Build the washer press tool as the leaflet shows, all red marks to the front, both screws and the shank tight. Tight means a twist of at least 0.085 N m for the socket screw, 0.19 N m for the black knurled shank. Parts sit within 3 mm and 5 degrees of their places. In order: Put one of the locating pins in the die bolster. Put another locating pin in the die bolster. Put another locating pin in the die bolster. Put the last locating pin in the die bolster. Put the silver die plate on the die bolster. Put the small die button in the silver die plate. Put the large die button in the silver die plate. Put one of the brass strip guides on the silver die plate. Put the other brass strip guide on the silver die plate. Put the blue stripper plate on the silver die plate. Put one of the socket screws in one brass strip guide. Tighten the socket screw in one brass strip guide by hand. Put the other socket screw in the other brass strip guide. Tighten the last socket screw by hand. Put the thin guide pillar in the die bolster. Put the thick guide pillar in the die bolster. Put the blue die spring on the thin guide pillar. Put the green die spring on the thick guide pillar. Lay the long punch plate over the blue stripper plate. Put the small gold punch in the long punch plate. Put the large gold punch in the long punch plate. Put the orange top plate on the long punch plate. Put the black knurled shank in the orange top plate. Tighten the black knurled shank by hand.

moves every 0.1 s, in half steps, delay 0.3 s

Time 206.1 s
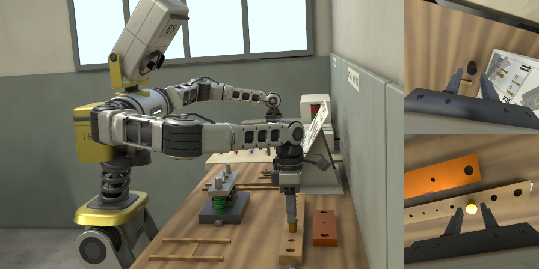C509 R548609553500600500478500403040e485547517 L566608742500600500598500478041e495538747

R500500500500500500460
hold
hold
hold
hold
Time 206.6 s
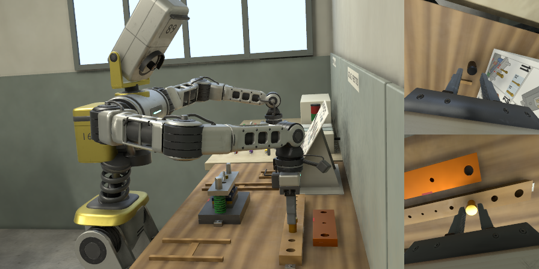C509 R548610552500600500478500403025e485547517 L566608742500600500598500478041e495538747

hold
R500476500
R498452503
R490442515501494498500e499470497
R481446530500484500500e498470499 Le499506502
R466450554500474500500
R454454573500464500500
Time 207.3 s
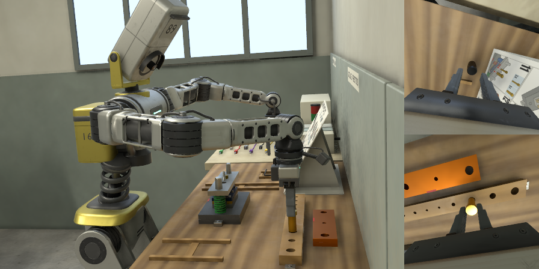C509 R547604553500600500478500402025e485545517 L566608742500600500598500478041e495538747

R446454584500460500500
R441458588499458502500
R442464591499456502500
R443468589502456501500
R443474589502456501500
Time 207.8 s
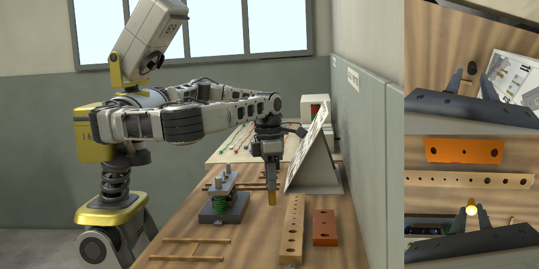C509 R536591570500600500507500400025e486539518 L566608742500600500598500478041e495539747

R441478588500456500500
R442486591500456500500
R443492589502458501500e537484557
R447498583502460501500
R452502571500464500500
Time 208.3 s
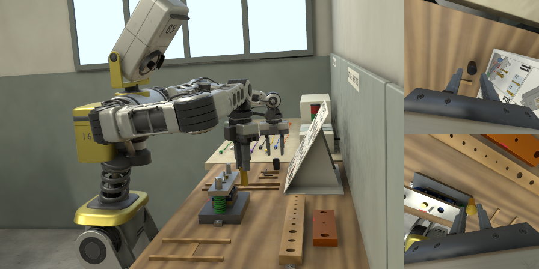C509 R521584594500600499547499411025e493535526 L566608742500600500598500478041e495539747

R467508552500474500500
R479510534500484500500
R490508515
R497506505502498501500
hold
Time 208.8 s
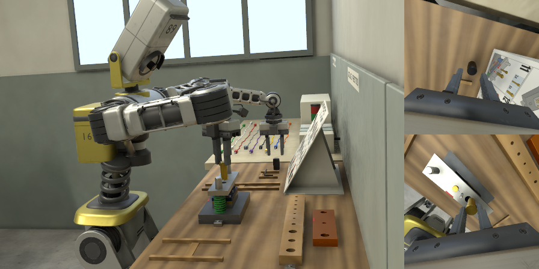C509 R509584613500600499571499430025e502532541 L566608742500600500598500478041e495539747

hold
hold
R501504498
R501508498
R500510500
R500510500
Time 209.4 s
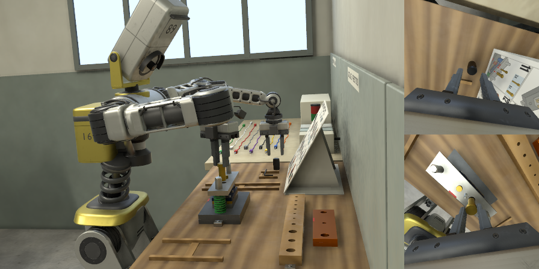C509 R508586614500600500573500432025e503533542 L566608742500600500598500478041e495539747

hold
hold
hold
R502512501
R502528501
